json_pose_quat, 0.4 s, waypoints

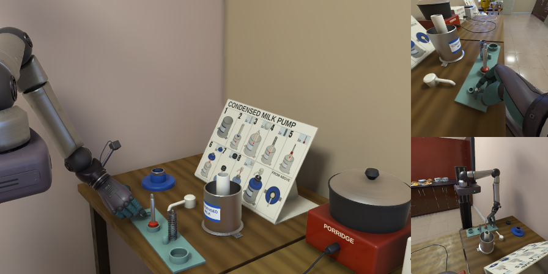R 445 168 27, 62 -6 -78, -9 -100 0, 3, tips 15 34 124, 16 59 125, 7 44 66, -10 40 58, -21 40 53. Base. Camera -54 -857 644, 55 77 -33, 81 -58 0
{"arm": {"position": [0.445, 0.168, 0.027], "rotation": [0.015, 0.944, -0.043, 0.328], "gripper": 0.003, "thumb": [0.015, 0.034, 0.124], "index": [0.016, 0.059, 0.125], "middle": [0.007, 0.044, 0.066], "ring": [-0.010, 0.040, 0.058], "little": [-0.021, 0.040, 0.053]}, "base": [0.000, 0.000, 0.000]}

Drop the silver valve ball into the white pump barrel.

{"arm": {"position": [0.466, 0.149, 0.107], "rotation": [-0.002, 0.945, 0.007, 0.328], "gripper": 0.000, "thumb": [0.016, 0.046, 0.121], "index": [0.018, 0.048, 0.122], "middle": [0.007, 0.044, 0.063], "ring": [-0.010, 0.041, 0.058], "little": [-0.021, 0.041, 0.051]}}
